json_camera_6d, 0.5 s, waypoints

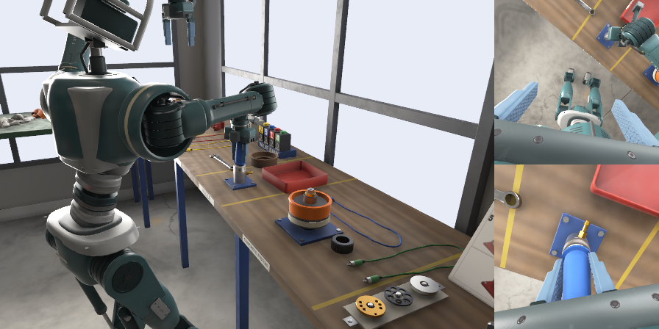R -28 -25 1388, 0 93 36, 87 18 -46, 35. L -231 -419 1233, 0 94 35, 76 23 -61, 110. Base. Camera 568, 0 -94 -35
{"right": {"position": [-0.028, -0.025, 1.388], "rotation": [0.499, -0.311, 0.809, 0.866, 0.182, -0.465], "gripper": 0.035}, "left": {"position": [-0.231, -0.419, 1.233], "rotation": [0.648, -0.263, 0.715, 0.762, 0.228, -0.607], "gripper": 0.110}, "base": [0.000, 0.000, 0.000]}

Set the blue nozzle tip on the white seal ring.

{"right": {"position": [-0.028, -0.016, 1.391], "rotation": [0.499, -0.317, 0.806, 0.867, 0.176, -0.467], "gripper": 0.031}, "left": {"position": [-0.231, -0.419, 1.233], "rotation": [0.648, -0.263, 0.715, 0.762, 0.228, -0.607], "gripper": 0.110}, "base": [0.000, 0.000, 0.000]}
